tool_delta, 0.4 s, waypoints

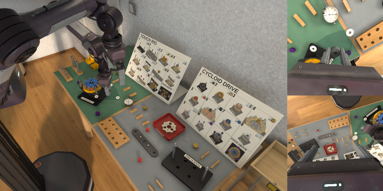R -107 469 630, 0 100 0, -45 0 89, 110. L -196 749 838, 0 100 1, -8 1 -100, 29. Base. Camera 869, 0 68 73, 100 0 0

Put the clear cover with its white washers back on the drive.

R500499500500500500500 L458470451499500516471 B501500500
